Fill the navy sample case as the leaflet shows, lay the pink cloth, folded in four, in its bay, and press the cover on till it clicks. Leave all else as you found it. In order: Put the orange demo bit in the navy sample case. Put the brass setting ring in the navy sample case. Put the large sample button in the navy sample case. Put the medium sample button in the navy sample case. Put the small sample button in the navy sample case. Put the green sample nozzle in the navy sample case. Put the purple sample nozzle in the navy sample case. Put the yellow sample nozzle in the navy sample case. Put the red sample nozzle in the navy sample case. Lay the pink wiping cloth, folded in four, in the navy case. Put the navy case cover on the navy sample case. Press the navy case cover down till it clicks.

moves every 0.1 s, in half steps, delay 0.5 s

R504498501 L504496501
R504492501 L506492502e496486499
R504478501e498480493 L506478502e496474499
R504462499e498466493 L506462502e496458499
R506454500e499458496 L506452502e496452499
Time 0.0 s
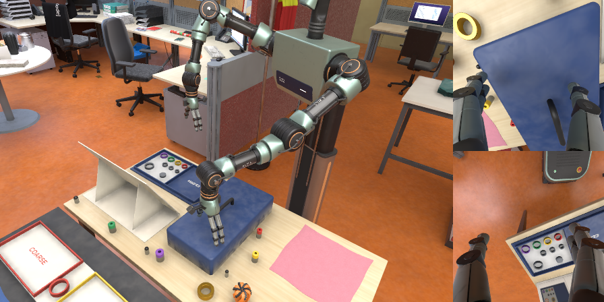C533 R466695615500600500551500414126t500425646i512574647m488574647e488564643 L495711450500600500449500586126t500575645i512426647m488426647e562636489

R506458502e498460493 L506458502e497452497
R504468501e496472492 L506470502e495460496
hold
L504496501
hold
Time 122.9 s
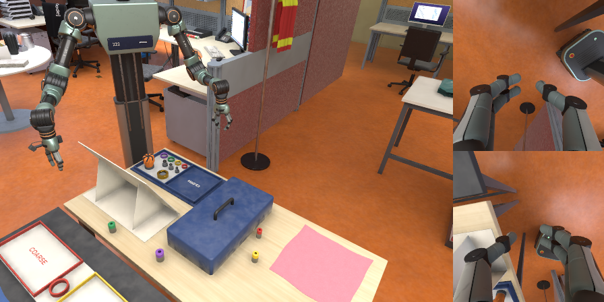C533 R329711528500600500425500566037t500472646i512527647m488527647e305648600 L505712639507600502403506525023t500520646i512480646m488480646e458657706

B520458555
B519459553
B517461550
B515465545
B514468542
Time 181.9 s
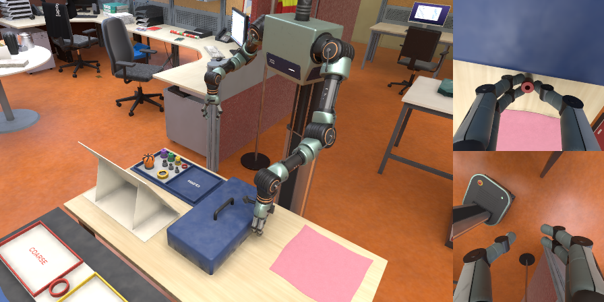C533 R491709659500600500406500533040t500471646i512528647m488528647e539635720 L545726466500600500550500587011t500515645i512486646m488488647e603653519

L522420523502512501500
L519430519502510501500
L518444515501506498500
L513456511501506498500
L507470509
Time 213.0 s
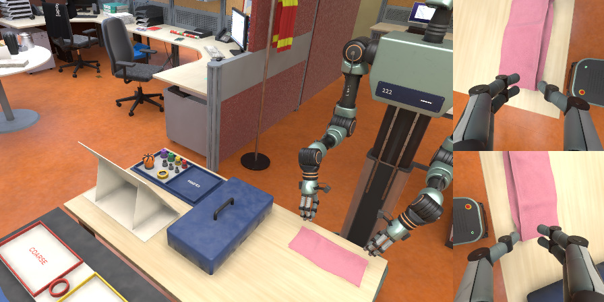C533 R594717476507590456432472432029t500477646i512522646m488523647e641664563 L640717439449586503550527583028t500523645i512478647m488478647e721664498

hold
hold
R501500498 L500500500
hold
L500498500
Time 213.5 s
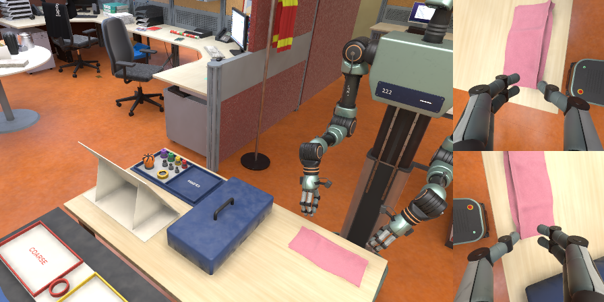C533 R594714476507590456432472432029t500477646i512522646m488523647e641664563 L640714438449586503550526583028t500523645i512478647m488478647e721664498

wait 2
R490472511494502511500 L524498485499514496500t500507500i500493500m500493500
R476446519491504520500 L550498467500528489500t500513500i500486500m500487500
R470426525485506529500 L571496451497538484500i500487500
R464416530481508534500 L584496443495544479500
R461410533481508536500 L589496441493546478500
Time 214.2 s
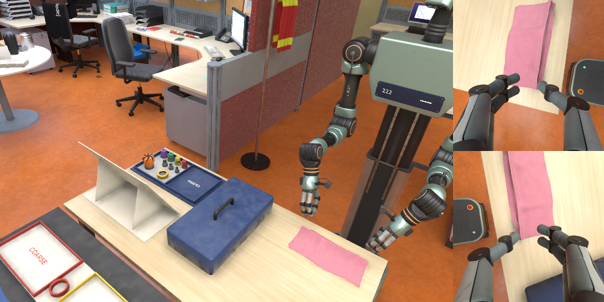C533 R594714475507590456432472432029t500477646i512522646m488523647e641664562 L640715438449586503550526583028t500523645i512478647m488478647e721664498

R459408532479508535500 L589496443492546480500
R459408532479508535500 L586496444490546481500
R456410533479508535500 L584496443488548481500
R456410533479506535500 L587496442487548483500
R456410533477506534500 L589496443485548484500
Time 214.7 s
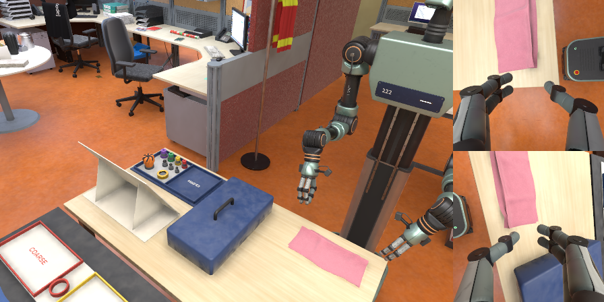C533 R586697481485583446438450440029t500477646i512522646m488523647e646664573 L656714427463592514575520563053t500536645i512465647m488466647e729662479

R459412532477508534500 L585496446482546485500
R461416531478508532500 L582496449483544488500
R465426528479506529500 L574498452484538490500
R470438523483504524500 L563498461486532493500
R476448519487504519500 L549498469488526493500
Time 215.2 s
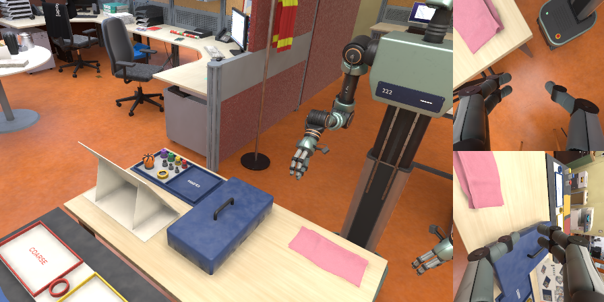C533 R573673489458562434455422455029t500477646i512522646m488523647e642663589 L680714411486598515597511523054t500536645i512464647m488465647e737657465

R482462515491504514500 L535498479491520497500
R490478509493502508500 L521498488494512498500
R497492503
R499498502499502502500
hold
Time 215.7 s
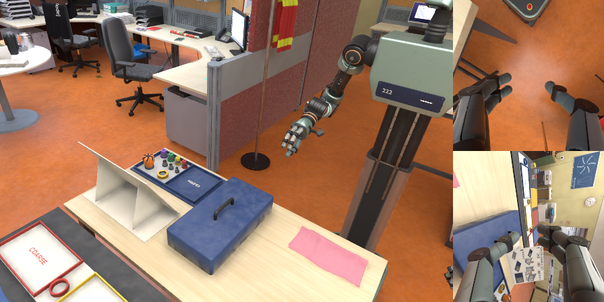C533 R564652495442537428476407472029t500477646i512522646m488523647e630657606 L700714398498600504599502487054t500536645i512464647m488465647e747654461

hold
L501498503
hold
hold
R501500504 L501498503
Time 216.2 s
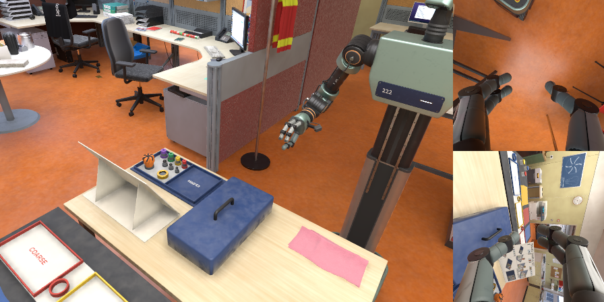C533 R562649497438531427480405476029t500477646i512522646m488523647e628655608 L703714395500600500598500479054t500536645i512464647m488465647e749653460

hold
hold
hold
B500498496
B500491486
R501498504 B499481471
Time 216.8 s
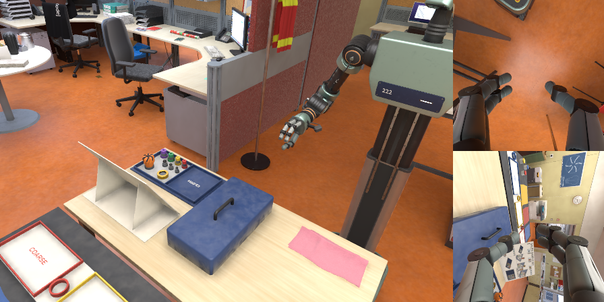C533 R562649497438531428480405476029t500477646i512522646m488523647e628655609 L703714395500600500598500479054t500536645i512464647m488465647e749653460

L495494507 B497471457
B496463444
B496458436
B496455430
B495453427
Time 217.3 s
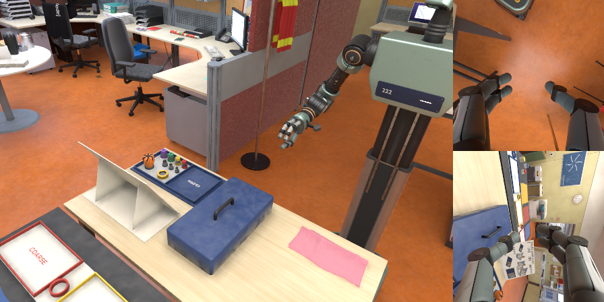C533 R559648501436531429480405477029t500477646i512522646m488523647e628655614 L698714396499600501597501477054t500536645i512464647m488465647e742653461

B495455431
B495459435
B496464442
B497472456
B498481470
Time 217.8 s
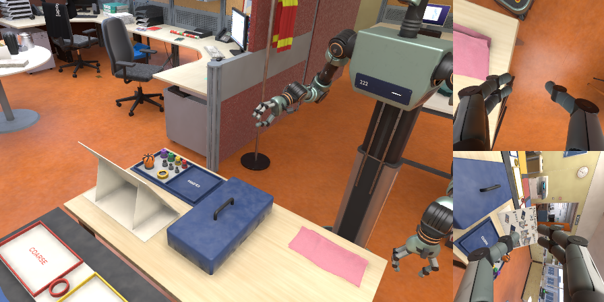C533 R537649552422531446475405482029t500477646i512522646m488523647e631655646 L648714417500600500589500455054t500536645i512464647m488465647e705653470

B499491485
hold
hold
hold
hold
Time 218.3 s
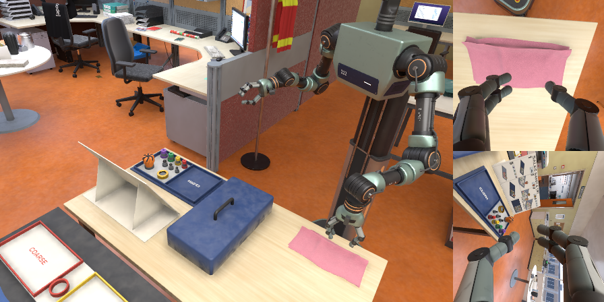C533 R528649600412531463472405488029t500477646i512522646m488523647e639655670 L609713446500600500578500438054t500536645i512464647m488465647e678653483

hold
hold
hold
hold
hold
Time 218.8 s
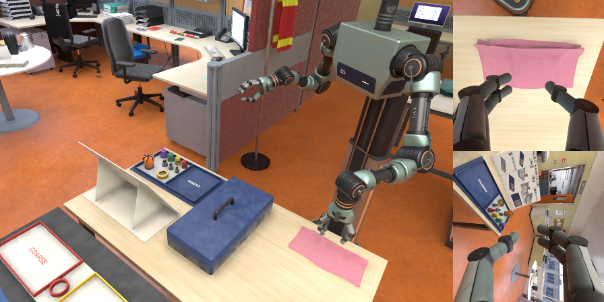C533 R529648601412531464472405488029t500477646i512522646m488523647e639655670 L607714446500600501577500436054t500536645i512464647m488465647e678653483

L504522499
L508546503
L509562505
L507568505500498500500
L506562502
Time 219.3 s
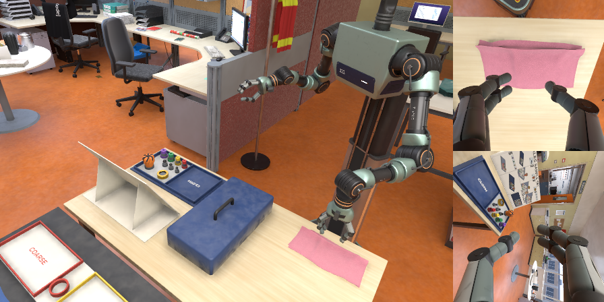C533 R528649602412531464472405488029t500477646i512522646m488523647e639655671 L607714447500600500577500436054t500536645i512464647m488465647e678653483

L506556502
L504544499497500501500
L502534501
L502516501
hold
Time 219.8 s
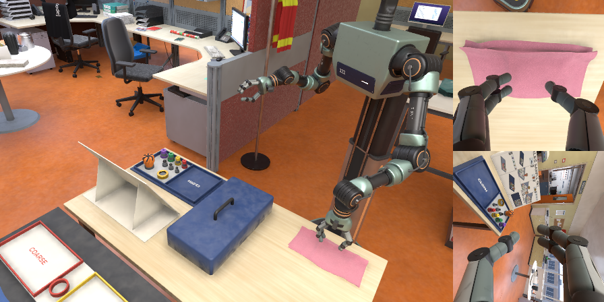C533 R528649602412531464471405488029t500477646i512522646m488523647e639655671 L608728447500600501578500437054t500536645i512464647m488465647e675655487

hold
Lm500499500
hold
L501502503
L501504503
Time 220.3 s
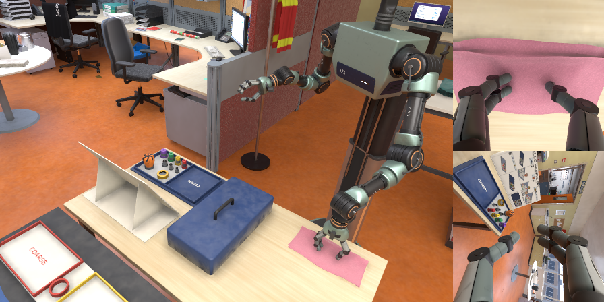C533 R528649602412531464472405488029t500477646i512522646m488523647e639655671 L608737447500600500578500437054t500536645i512465647m488465647e673656489

hold
hold
L502504501m500498500
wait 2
Lm500498501
Lt500495500i500505500m500504500
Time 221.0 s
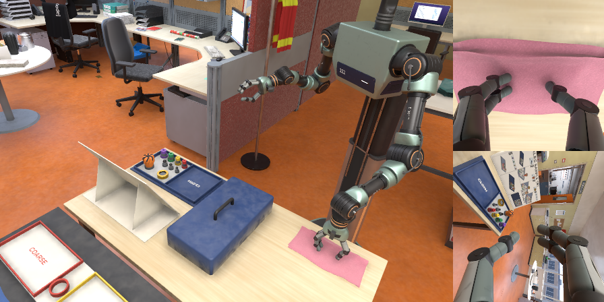C533 R528649602412531464472405488029t500477646i512522646m488523647e639655671 L608737447500600500578500437055t500536645i512465646m488465646e672656489

L504506501
Lm500505500
L504504501t500495500i500505500m500504500
Lt500495500m500504500
Lt500495500i500504500m500504500
L504506501t500495500i500504500m500504500
Lt500495500i500504500m500504500
Lt500495500i500504500m500504500
Lt500495500i500504500m500504500
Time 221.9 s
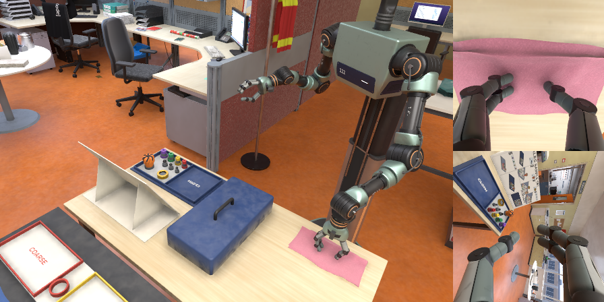C533 R528649603412531464472405488029t500477646i512522646m488523647e639655670 L608737447500600500578500437046t500532645i512469646m488469646e672656489

L503504503t500495500i500504500m500504500
Lt500495500i500504500m500504500
Lt500495500i500504500m500504500
L504506501t500495500i500504500m500504500
Lt500495500m500504500
